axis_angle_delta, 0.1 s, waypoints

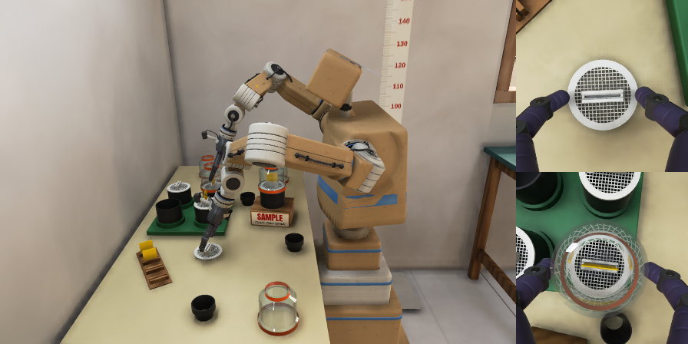R 505 -90 915, 41 2 -91, 4 -100 0, 84, tips 0 -53 146, 0 48 147. L 482 217 810, 40 -7 -91, -18 -98 0, 65, tips 0 41 146, 0 -40 146. Base. Camera 251 1204 1431, 6 -93 -37, -100 -5 -4

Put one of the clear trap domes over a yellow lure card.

right position: 0.0 -0.1 -1.0; rotation: -0.98 0.16 -0.08 0.4; gripper: 7.0; thumb: 0.0 2.0 -0.1; index: 0.0 -2.7 -0.4
left position: -0.1 0.0 -0.1; rotation: 0.06 0.61 -0.79 0.7; gripper: 6.5; thumb: 0.0 0.0 0.0; index: 0.0 0.0 0.0
base: 0.0 0.0 0.0
